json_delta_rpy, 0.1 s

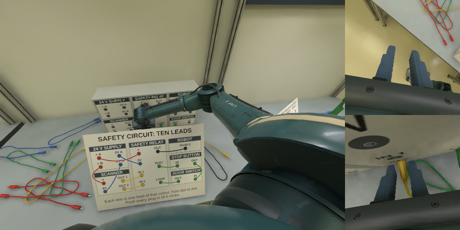R 603 -233 57, 45 -22 -87, -44 -90 0, 22. L 338 418 374, 44 0 -90, 0 -100 0, 25. Base. Head -37 40. Camera 98 -51 588, 61 -46 -64, -60 -80 0

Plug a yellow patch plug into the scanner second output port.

{"right": {"position": {"x": -2.2, "y": 1.1, "z": 5.0}}}
